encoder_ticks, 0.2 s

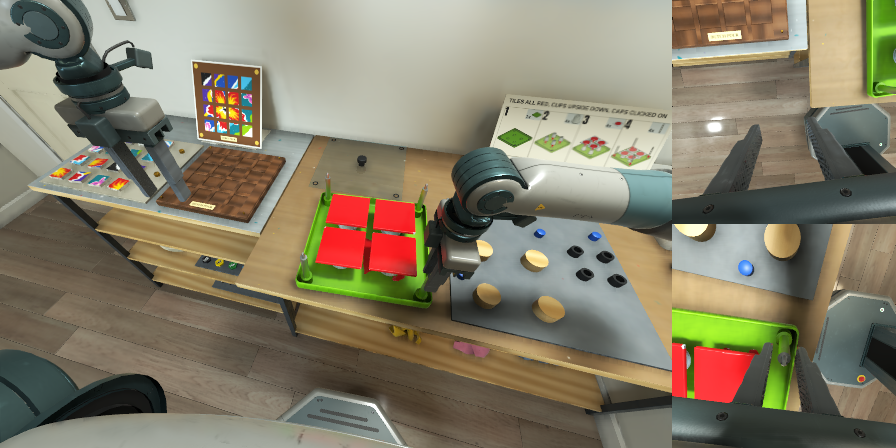R joints 82 37 -83 135 -94 96 7, 422 -136 104, 0 0 -100, -100 0 0, 30. L joints 137 71 -122 127 109 -92 52, 431 389 257, 0 0 -100, 0 -100 0, 60. Torso joints 666. Base. Camera 131 14 587, 64 11 -76, 17 -99 0
2976,2471,1099,3584,980,3139,2133,30,3611,2854,662,3490,3292,999,2640,60,666,0,0,2048

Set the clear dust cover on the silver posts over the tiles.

3029,2467,1143,3562,1050,3153,2143,30,3612,2853,662,3489,3293,998,2639,60,665,0,0,2048
